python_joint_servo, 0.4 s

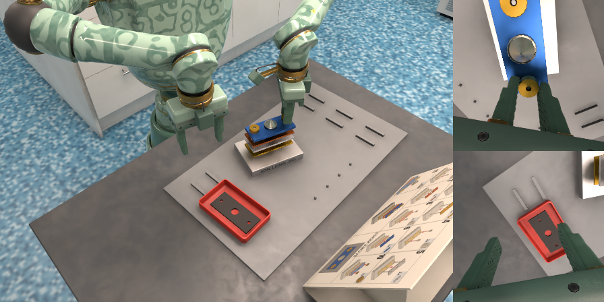R joints 111 33 -108 87 133 -97 88, 526 -182 1070, 0 1 -100, 12 99 1, 70. L joints 104 15 -109 80 128 -90 148, 519 60 1015, 1 0 -100, -86 51 0, 24. Torso joints 370. Base. Camera 1038 -434 1668, -57 35 -74, 54 84 -2
right.servo_j([1.935, 0.578, -1.883, 1.525, 2.322, -1.696, 1.535])
right.gripper.move(0.070)
left.servo_j([1.823, 0.259, -1.894, 1.396, 2.233, -1.577, 2.590])
left.gripper.move(0.024)
torso.move(0.370)
base.move(0.000, 0.000, 0.000)

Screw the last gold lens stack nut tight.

right.servo_j([1.936, 0.578, -1.883, 1.529, 2.322, -1.696, 1.538])
left.servo_j([1.708, 0.291, -1.719, 1.404, 2.161, -1.735, 1.706])
left.gripper.move(0.019)
